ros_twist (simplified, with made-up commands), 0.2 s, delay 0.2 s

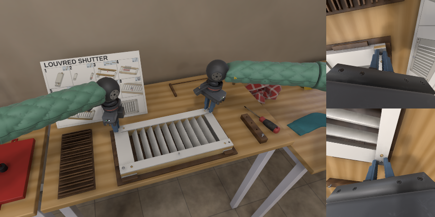R 740 -215 61, 0 0 -100, 92 39 0, 19. L 744 215 61, 0 0 -100, 93 -37 0, 10. Base. Camera 139 193 736, 68 -21 -70, -29 -96 1

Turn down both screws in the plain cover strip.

right_twist: {linear: {x: 0.003, y: -0.002, z: -0.001}, angular: {x: 0.00, y: 0.00, z: 2.03}}
right_gripper: {position: 0.019}
left_twist: {linear: {x: 0.001, y: 0.000, z: -0.005}, angular: {x: 0.00, y: 0.00, z: -2.06}}
left_gripper: {position: 0.000}
cmd_vel: {linear: {x: 0.000, y: 0.000}, angular: {z: 0.00}}
